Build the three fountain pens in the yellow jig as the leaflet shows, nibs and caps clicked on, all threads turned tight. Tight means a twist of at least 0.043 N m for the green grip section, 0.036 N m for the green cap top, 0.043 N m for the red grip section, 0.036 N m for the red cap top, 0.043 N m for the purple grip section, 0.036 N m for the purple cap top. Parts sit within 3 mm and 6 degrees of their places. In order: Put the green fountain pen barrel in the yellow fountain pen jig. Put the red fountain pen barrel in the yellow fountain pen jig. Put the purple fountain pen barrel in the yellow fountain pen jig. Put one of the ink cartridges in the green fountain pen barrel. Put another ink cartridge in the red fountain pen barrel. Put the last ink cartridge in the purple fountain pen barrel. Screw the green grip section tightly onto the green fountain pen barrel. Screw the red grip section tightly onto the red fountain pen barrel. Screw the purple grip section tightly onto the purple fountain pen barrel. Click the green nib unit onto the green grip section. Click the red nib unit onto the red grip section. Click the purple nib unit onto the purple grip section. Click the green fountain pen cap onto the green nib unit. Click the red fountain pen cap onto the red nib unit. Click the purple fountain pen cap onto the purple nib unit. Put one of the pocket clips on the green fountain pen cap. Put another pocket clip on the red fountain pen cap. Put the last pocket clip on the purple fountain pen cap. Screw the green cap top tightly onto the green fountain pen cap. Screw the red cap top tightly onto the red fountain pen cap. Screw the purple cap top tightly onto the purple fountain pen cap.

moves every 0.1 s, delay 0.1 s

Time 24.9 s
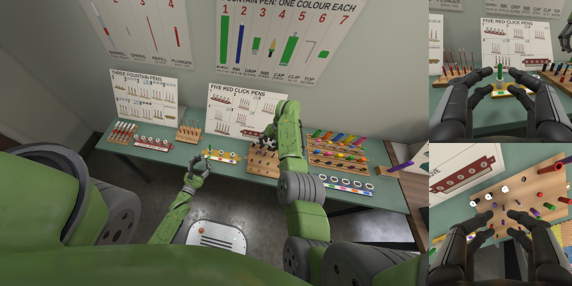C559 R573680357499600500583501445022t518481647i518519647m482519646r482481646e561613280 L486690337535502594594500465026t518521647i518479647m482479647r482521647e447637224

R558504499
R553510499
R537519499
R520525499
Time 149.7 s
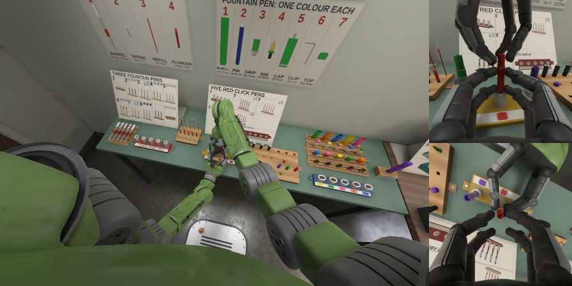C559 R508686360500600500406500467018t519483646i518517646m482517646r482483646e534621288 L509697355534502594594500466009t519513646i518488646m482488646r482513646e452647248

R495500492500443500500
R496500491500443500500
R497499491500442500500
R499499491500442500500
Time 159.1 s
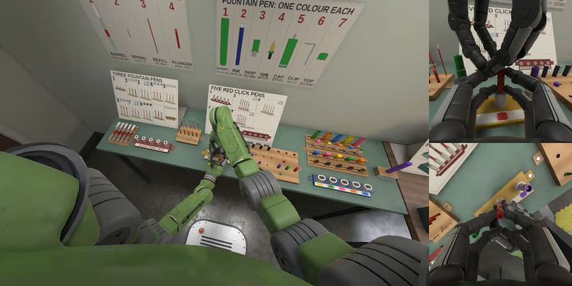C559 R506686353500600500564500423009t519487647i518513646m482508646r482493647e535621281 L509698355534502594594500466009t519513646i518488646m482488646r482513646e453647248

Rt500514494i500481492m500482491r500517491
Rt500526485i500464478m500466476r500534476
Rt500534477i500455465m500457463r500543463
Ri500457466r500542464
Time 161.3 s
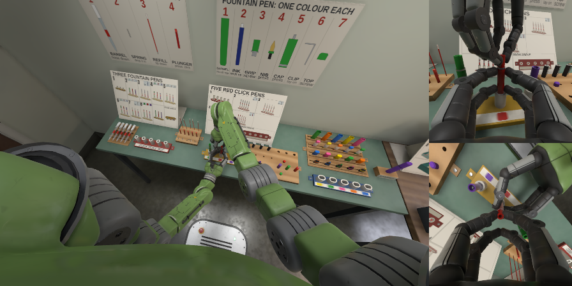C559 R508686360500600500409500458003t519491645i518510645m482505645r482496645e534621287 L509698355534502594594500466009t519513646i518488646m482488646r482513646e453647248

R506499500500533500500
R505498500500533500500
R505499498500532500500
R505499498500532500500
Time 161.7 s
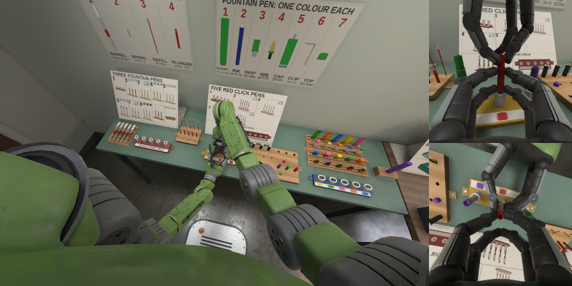C559 R510686361500600500400500499003t518491645i518510645m482505645r482496645e535622287 L509698355534502594594500466009t519513646i518488646m482488646r482513645e453647248

R505499498500532500500
R505499497500533500500
R505499496500533500500
R505499496500533500500
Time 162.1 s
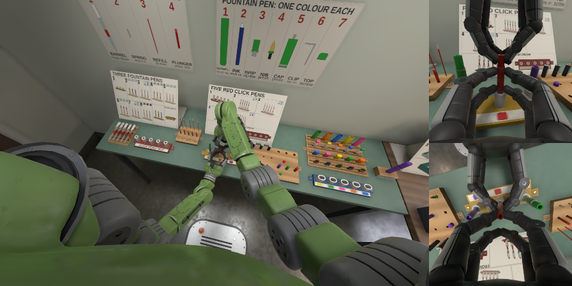C559 R512686360500600500414500550003t518491645i518510645m482505645r482496645e536624286 L509698354534502594594500466009t519513646i518488646m482488646r482512645e452647248

R504499495500533500500
R504499495500533500500
R503499495500532500500 Li500507497m500509497r500494498
R502499495499530500500t500531480i500456465 Lt500497499i500505498m500506498r500496499
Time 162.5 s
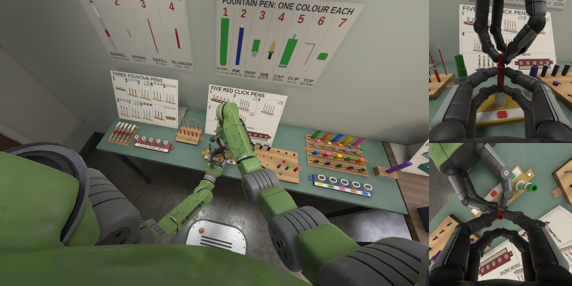C559 R514686359500600501442500582003t518491645i518510645m482505645r482496645e537625285 L509698354534502594594500466007t519512646i518489645m482489646r482511644e452647248

R501499496499519500500
hold
hold
hold
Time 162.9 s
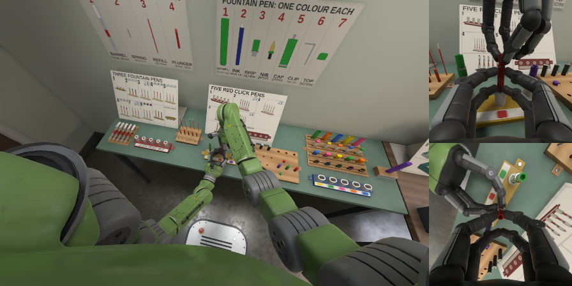C559 R514686358501600500468500595003t518491645i518510645m482505645r482496645e537626285 L509698354534502594594500466007t519512645i518489645m482489646r482510644e452647248

Rt500517492i500474486m500476486r500524486 Lt500499500i500502499m500504499r500498500
R500499499500498501500t500501500i500499500m500499500r500501500 Lt500501500i500500501m500501500r500499500
Rt500499500i500501500m500501500r500499500 Li500499500m500499500r500501500
R500500499500498500500t500499500i500501500 Lt500502500i500498500m500498500r500502500
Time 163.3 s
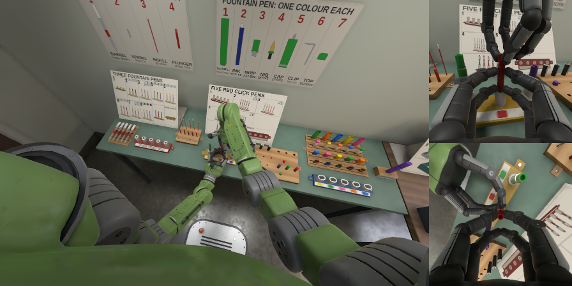C559 R514686358500600500467500595007t518489646i518512646m482506646r482494646e538626285 L509698354534502594594500466009t519513646i518488646m482488647r482511644e452647248

Rt500498499i500500499m500501499r500499499 Lt500502500i500498499m500497500r500503500
R501499499t500498499i500501499m500502499r500498499 L500499500t500503500i500497500m500497500r500503500
R501492499t501494500i500505499m500508500r500492500 L498499494t500505501i500494501m500493500r500507502
R502484499500499500500i500505500m500508501r500491501 L497499486i500494501m500492500r500509503
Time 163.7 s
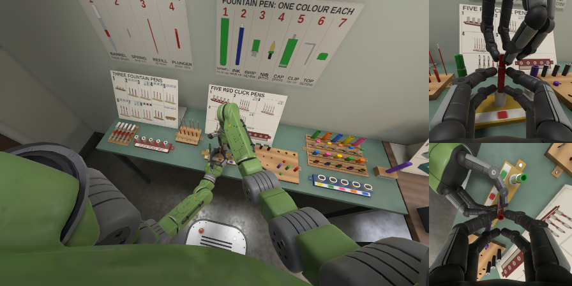C559 R514686357500600500466500594011t518487645i518514646m482508645r482492645e537626284 L509698354534502594594500466015t519516646i518486646m482485646r482514644e452647248

R507480498500493500500t501497501i500503501m500507501 L501498478501501500500m500495500r500509502
R514481497500483500500m500504501r500496501 L509498475i500497500m500499500r500503501
R523492496500469500500 L521499481t500501500r500499500
R532504496500457500500 L530499489i500499500r500498500
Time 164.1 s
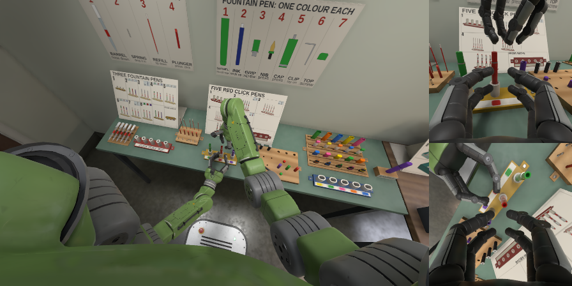C559 R520678357500600500444500583019t519483646i518518647m482516646r482483646e541626283 L512698345535502594594500465024t519520647i518480646m482479646r482522646e449646246

R537514495500450500500 L531499497
R538519494500448500500 L526500503
R537521491500447499500 L517500509
R535520489500447499500 L510499513
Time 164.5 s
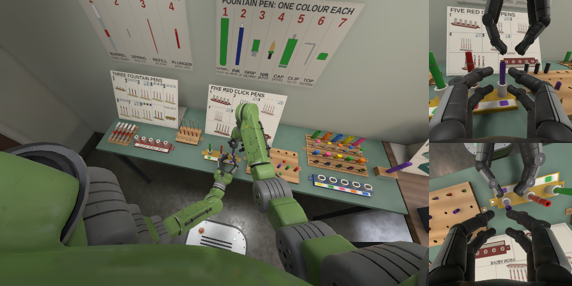C559 R535686355499600500402499521019t519483646i518518647m482517646r482483646e546629278 L522698346535501594594500465024t519520647i518480646m482480646r482520646e454647251

R535520487500448499500 L506499513
R536520487500449500500 L505499512
R536521486500454500500e513503487 L503500507e505501504
R535521486501460500500
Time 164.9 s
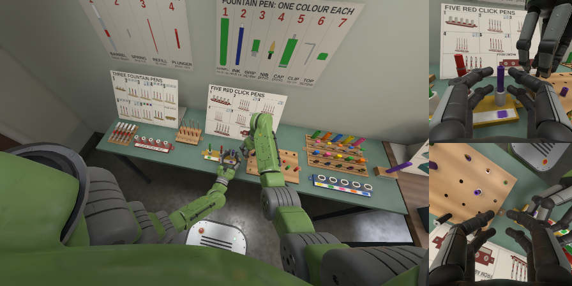C559 R551695350499600500413499450019t519483646i518518647m482517646r482483646e553631273 L525698351535501594594500465024t519520647i518480646m482480646r482520646e458647255

R527519488501464499500
R518517490500467499500 L499499499
R508517494500479499500
R502516498
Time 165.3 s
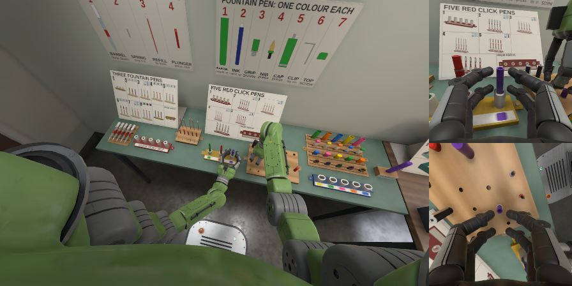C559 R559703346500600500444499417019t519483646i518518647m482517646r482483646e555632270 L525697352535502594594500465024t519520647i518480646m482480646r482520646e457647255

R499510500
R499504499500500500500
hold
hold
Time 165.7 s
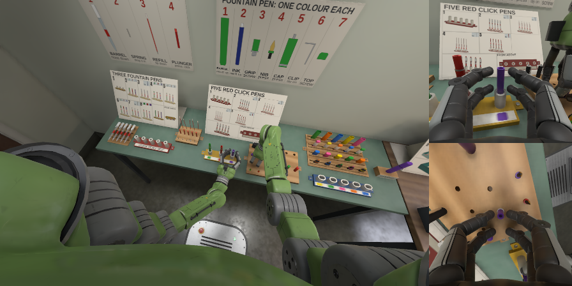C559 R559706346500600500445500417019t519483646i518518647m482517646r482483646e555633270 L525697352535502594594500465024t519520647i518480646m482480646r482520646e457647254

R500500498t500502500i500497500m500498500r500502500
R500501498t500504500i500495500m500496500r500505500
Rt500504500i500495500
Rt500504500i500495500m500496500r500505500
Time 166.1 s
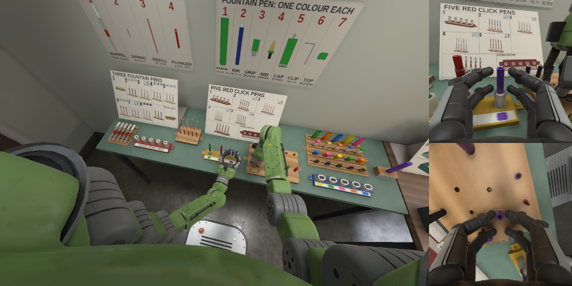C559 R560706346500600500444500417013t519486646i518515647m482514646r482486647e555633270 L525697352535502594594500465024t519520647i518480646m482480646r482520646e457647254

Rt500501500i500498500m500499500r500502500
Rt500504498i500493497m500494497r500507497
R499498499t500507497i500488495m500489496r500511495
Rt500508496i500487494m500488495r500511495
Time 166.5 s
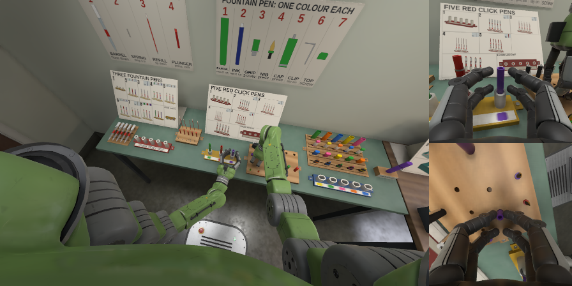C559 R559706346500600500444500417007t519488646i518511646m482509645r482492645e555633270 L525697352535502594594500465024t519520647i518480646m482480646r482520646e457647254

R500497499t500508497i500488495m500492497
R500496499
R500496499
R500496499t500508497
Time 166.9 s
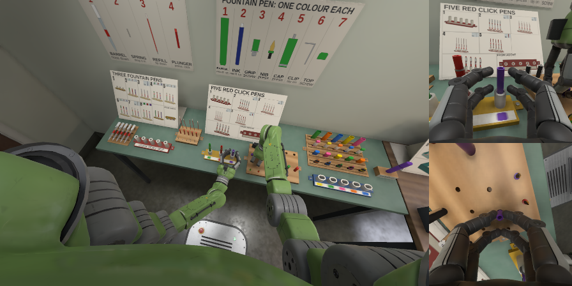C559 R559705346500600500444500417006t519489646i518510646m482506644r482494644e555633270 L525697352535502594594500465024t519520647i518480646m482480646r482520646e457647254

hold
hold
hold
R495494499500487500500
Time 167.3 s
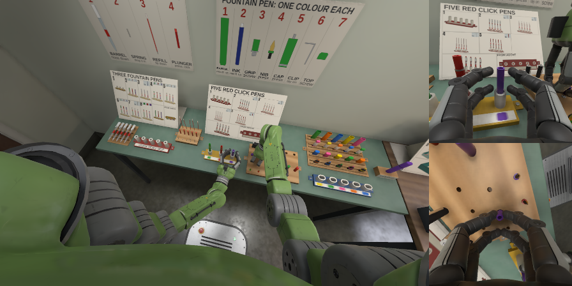C559 R560704346500600500444500417006t519489646i518510646m482506644r482494644e555633270 L525697352535502594594500465024t519520647i518480646m482480646r482520646e457647254

R490489497500472500500
R484485496500459500500
R479484496500450500500
R474482498500447500500
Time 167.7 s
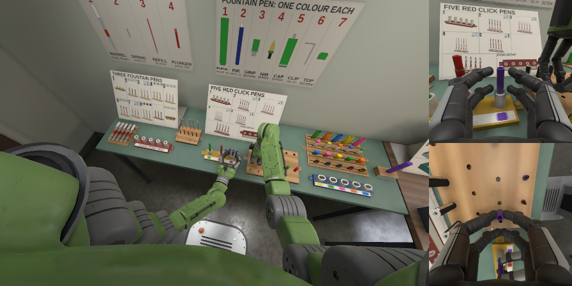C559 R555700345500600500487500401006t519489646i518510646m482506644r482494644e554632268 L525697352535502594594500465024t519520647i518480646m482480646r482520646e457647254

R472482499500447500500
R475483499500446500500
R479485499500444500500
R481486500500443500500
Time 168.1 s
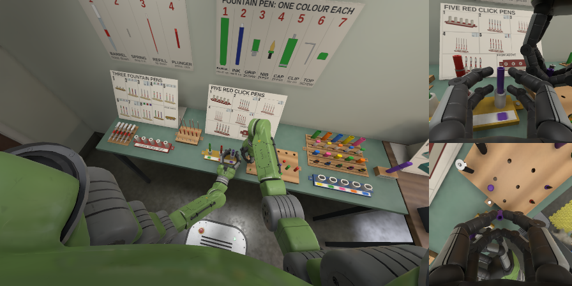C559 R543692345500600500570500429006t519489646i518510646m482506644r482494644e550628268 L525697352535502594594500465024t519520647i518480646m482480646r482520646e458647254

R482486501500444501500
R481485503499446501500
R480484505500448500500
R479484508500447500500
